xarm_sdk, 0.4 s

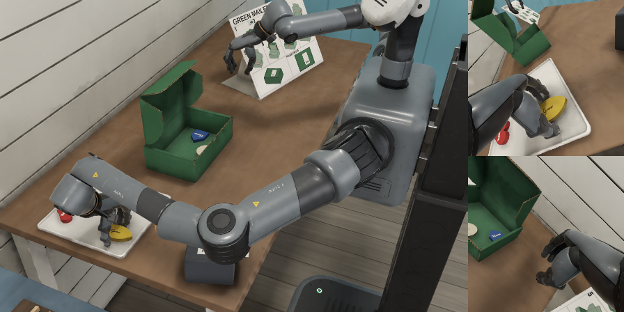R 541 -301 956, 6 2 -100, 98 18 6, 31, tips 17 23 123, 26 70 124, 6 71 125, -15 71 121. L 602 346 800, 0 1 -100, -10 99 1, 64, tips 17 -6 124, 27 -88 125, 6 -87 124, -16 -87 121. Base. Camera -11 1026 1682, 32 -74 -60, -92 -40 1
right.set_servo_cartesian([541.4, -301.3, 955.6, 176.7, -0.3, 100.2])
right.set_gripper_position(274)
right.move_thumb(16.5, 22.9, 123.3)
right.move_index(25.6, 70.2, 124.1)
right.move_middle(5.6, 70.6, 124.5)
right.move_ring(-14.7, 70.8, 121.2)
left.set_servo_cartesian([602.1, 345.9, 800.3, 179.4, 0.3, -174.1])
left.set_gripper_position(571)
left.move_thumb(17.0, -6.2, 123.5)
left.move_index(27.3, -87.5, 124.9)
left.move_middle(5.6, -86.7, 124.3)
left.move_ring(-16.2, -87.3, 121.2)
base.move(0.0, 0.0, 0.0)

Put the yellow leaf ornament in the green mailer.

right.set_servo_cartesian([541.7, -301.3, 955.5, 176.7, -0.3, 100.2])
right.set_gripper_position(281)
right.move_thumb(16.0, 23.4, 123.2)
right.move_index(25.7, 70.2, 124.1)
right.move_middle(5.6, 70.7, 124.6)
right.move_ring(-14.9, 70.7, 121.2)
left.set_servo_cartesian([602.1, 346.1, 799.2, 178.9, 0.1, -174.1])
left.set_gripper_position(469)
left.move_thumb(17.1, -13.3, 123.5)
left.move_index(27.3, -83.5, 124.9)
left.move_middle(5.6, -80.0, 124.3)
left.move_ring(-16.0, -80.0, 121.2)
